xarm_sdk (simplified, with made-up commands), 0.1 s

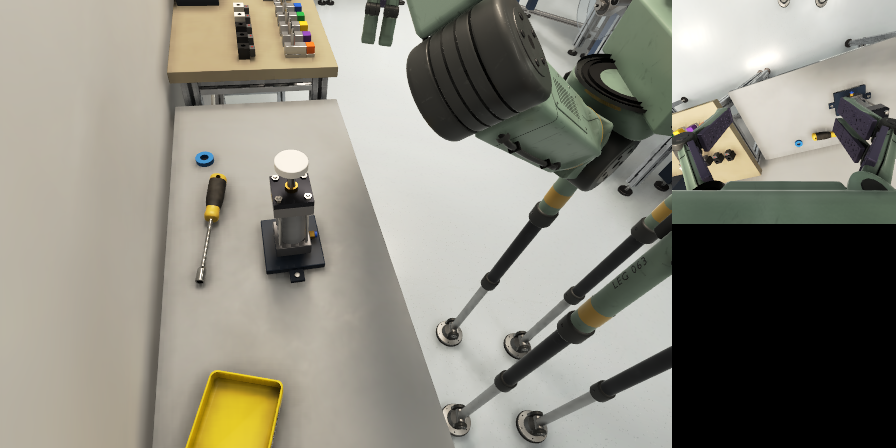R 555 -145 289, 0 0 -100, 0 100 0, 120. Base. Camera 575 513 584, 1 -63 -78, -99 -11 8
arm.set_servo_cartesian([555.4, -144.8, 289.3, -180.0, 0.0, 180.0])
arm.set_gripper_position(850)
base.move(0.0, 0.0, 0.0)

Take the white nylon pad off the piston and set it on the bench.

arm.set_servo_cartesian([557.3, -133.6, 288.3, -180.0, 0.0, 181.5])
arm.set_gripper_position(566)
base.move(-0.1, 0.0, 0.0)
